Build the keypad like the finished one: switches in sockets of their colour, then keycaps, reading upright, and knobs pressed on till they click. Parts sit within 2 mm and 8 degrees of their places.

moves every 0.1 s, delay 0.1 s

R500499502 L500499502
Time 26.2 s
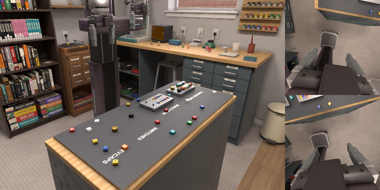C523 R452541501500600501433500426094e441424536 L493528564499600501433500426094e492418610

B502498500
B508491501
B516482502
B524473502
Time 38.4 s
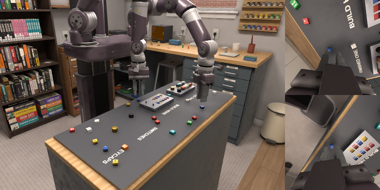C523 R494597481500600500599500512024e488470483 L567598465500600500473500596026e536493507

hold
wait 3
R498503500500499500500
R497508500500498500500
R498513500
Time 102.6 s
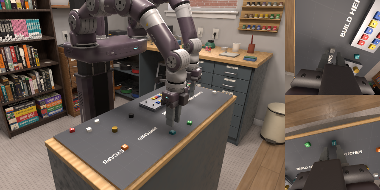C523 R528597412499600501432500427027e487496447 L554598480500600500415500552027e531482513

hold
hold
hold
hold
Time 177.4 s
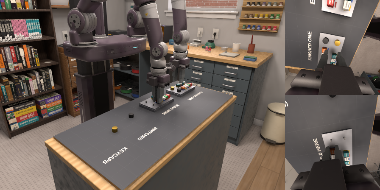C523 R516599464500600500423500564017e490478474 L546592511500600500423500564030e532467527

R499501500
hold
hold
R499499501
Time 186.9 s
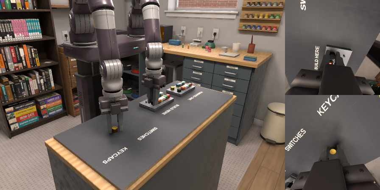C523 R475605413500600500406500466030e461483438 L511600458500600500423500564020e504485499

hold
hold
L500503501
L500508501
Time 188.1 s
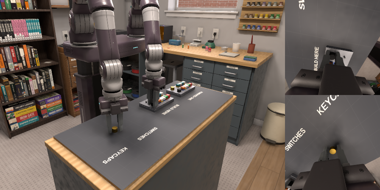C523 R475605413500600500406500466030e461484438 L511601458500600500423500564020e504486499

hold
L500505502
L500507502
L500509502
L500511502
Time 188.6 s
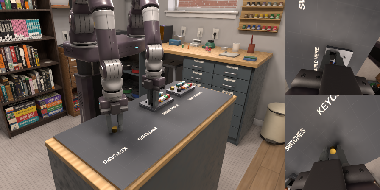C523 R475605413500600500406500466030e461483438 L511601458500600500423500564020e504486498

L500512502
L500510502
L500505502
L500501502
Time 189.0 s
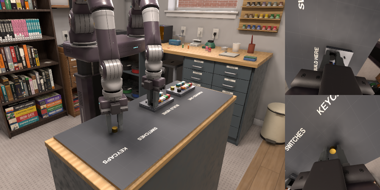C523 R475605413500600500406500466030e461484438 L511601458500600500423500564020e504487498

hold
L500501502
hold
hold
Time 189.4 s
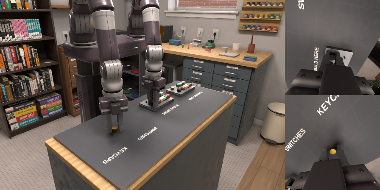C523 R475605413500600500406500466030e461483438 L511601458500600500423500564020e504487498

L500499501
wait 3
L500499501500500500510
L500499501500500500507
hold
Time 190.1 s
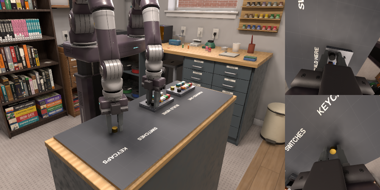C523 R475605413500600500406500466030e461483438 L511601458500600501423500564027e504487498

L500498502
L500496503
L500491502
L500486502
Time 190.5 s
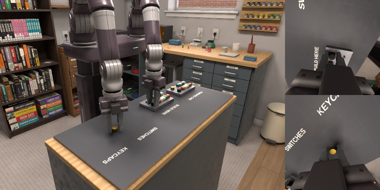C523 R475605413500600500406500466030e461483438 L511600458500600500423500564027e504485499

L500487501
L500492501
hold
hold
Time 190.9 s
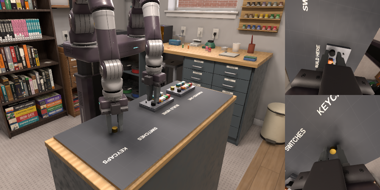C523 R475605413500600500406500466030e461483438 L511596458500600500423500564027e504482500

hold
L499499502499500500473
hold
hold
hold
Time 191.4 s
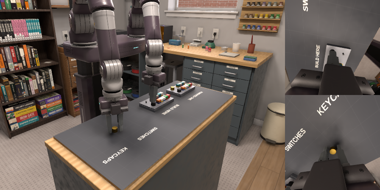C523 R475605413500600500406500466030e461483438 L511596458500600500423500564000e504482500

L500500501
L500503501
L500506501
L500509502
L500509501
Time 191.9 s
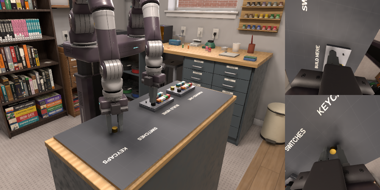C523 R475605413500600500406500466030e461483438 L511597458500600500423500564000e504483500

L500513502
L500515502
hold
L501512501
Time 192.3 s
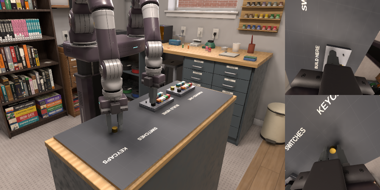C523 R474605413500600500406500466030e461484438 L511598458500600499423501564000e504484499

L501507501
L501502502
L500497502
L500494502
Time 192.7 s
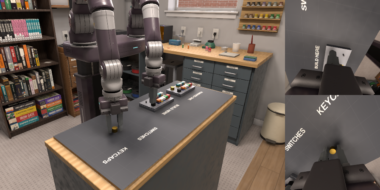C523 R475605413500600500406500466030e461484438 L511598458500600500423500564000e504484500

hold
L500497502
hold
hold
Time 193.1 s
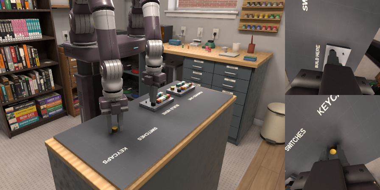C523 R475605413500600500406500466030e461483438 L511596458500600500423500564000e504482500

hold
R500499501500500500470 L500499501500500500528
hold
hold
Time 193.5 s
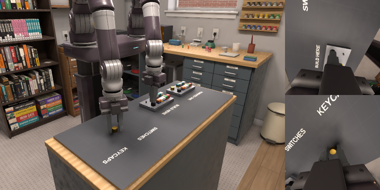C523 R475605413500600500406500466020e461483438 L511596458500600500423500564015e504482500

hold
hold
R500494501 L500490502
R500487502 L500479502
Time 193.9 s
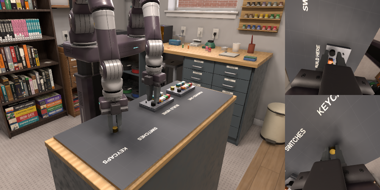C523 R475604413500600500406500466020e461483438 L511595458500600500423500564028e504482500

R502479505500496500500 L501465504
R505475510500490500500 L504457507
R510478519500480500500 L509463512
R515484528500470500500 L513475517
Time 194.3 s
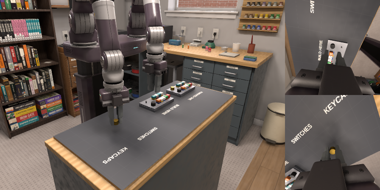C523 R477595417500600500412500452020e461475443 L513580460500600499423500564028e504470507

R520492537500460501500 L518487522
R524497543500453501500 L521494525
R526499546500449500500 L522499527
R526499546501448500500 L522500528
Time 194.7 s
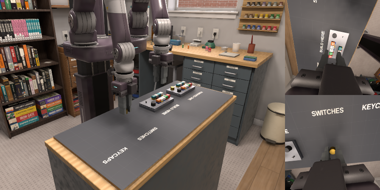C523 R486593433500600499458499409020e469471453 L521577470500600499423500564028e508465513

R525500546501449500500 L521499528
R525500546500449500500 L522499527
R525500545500450499500 L521499526
R524499544501451500500 L521499525
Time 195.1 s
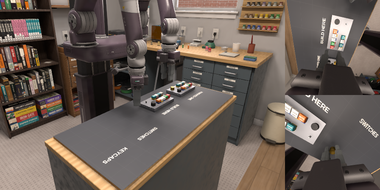C523 R496594451500600499530499405020e477470465 L530577481499600499423500564028e514462518

R521500538501458500500 L517499522
R517500531501466500500 L514500518
R511500521500476499500 L510499512
R507500513500485499500 L506499508
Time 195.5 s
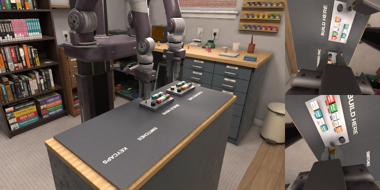C523 R503594464500600499572500431020e483470474 L536577488499600499423500564028e518460522

R503500507500493500500
L500500502
hold
hold
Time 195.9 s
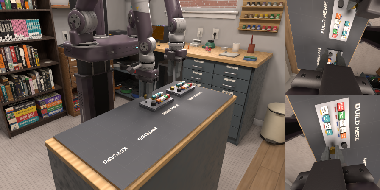C523 R504594466500600500576500435020e483470475 L537577489500600500423500564028e518460522

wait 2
L499499500
R499500500 L498499499
hold
R499499500
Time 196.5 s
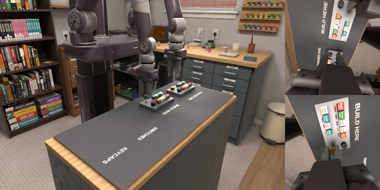C523 R504594466500600500576500435020e483470475 L537577489500600500423500564028e518460522

R499499500
hold
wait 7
R500501501
R500503501
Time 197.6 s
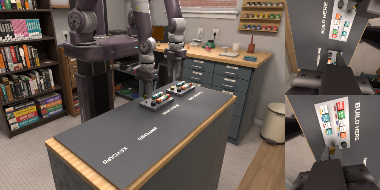C523 R504594465500600500576500435020e483470475 L537577489500600500423500564028e518460522

R499506501
R499508501
R499509501
R499508501
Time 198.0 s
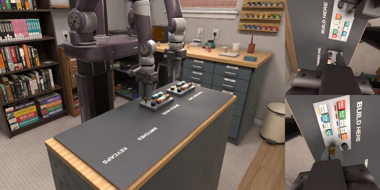C523 R504598466500600500576500435020e485473474 L537577489500600500423500564028e518460522

hold
hold
hold
R500500501500500500510
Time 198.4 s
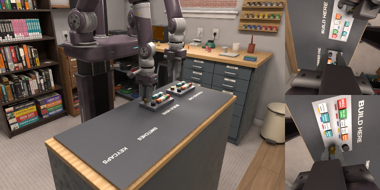C523 R504599466500600500576500435020e485474474 L537577489500600500423500564028e518460522

R500500500500500500507
hold
hold
R499498501
R499495501
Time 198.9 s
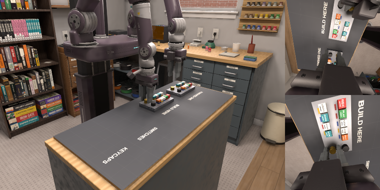C523 R504599465500600500576500435027e486474474 L537577489500600500423500564028e518460522

R499493501
R499492501
R499492501
R500493501
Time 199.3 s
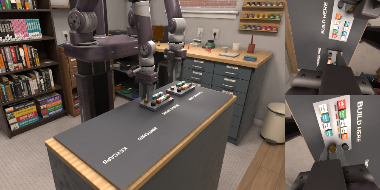C523 R504596466500600500576500435027e484472474 L537577489500600500423500564028e518460522

hold
hold
R499499500
hold
hold
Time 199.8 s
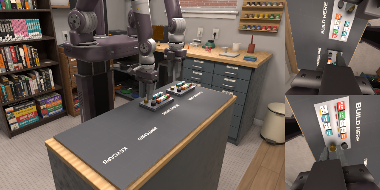C523 R504595465500600500576500435027e484471474 L537577489500600500423500564028e518460522

R500499501500500500473
hold
hold
hold
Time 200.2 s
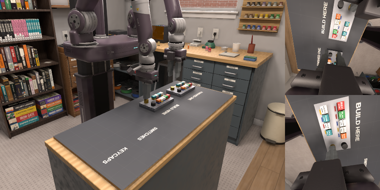C523 R504595466499600500576500435000e484471474 L537577489500600500423500564028e518460522

R499501500
R499504500
R499507501
R499509501
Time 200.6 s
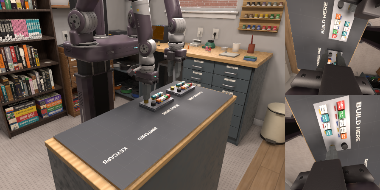C523 R504596465499600500576500435000e485472474 L537577489500600500423500564028e518460522

R499510501
R499513501
R499514501
hold
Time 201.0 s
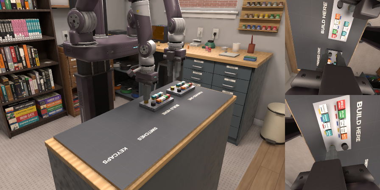C523 R504597465500600499576500435000e485473474 L536577489500600499423500564028e518460522

R499511501
R499506501
R499501501
R499496501
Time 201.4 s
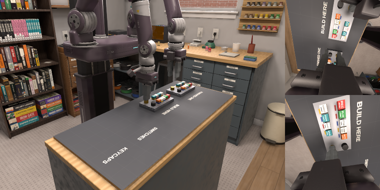C523 R504597465499600500576500435000e485473474 L537577489500600500423500564028e518461522

R499494501
R499495501500500499500
hold
hold
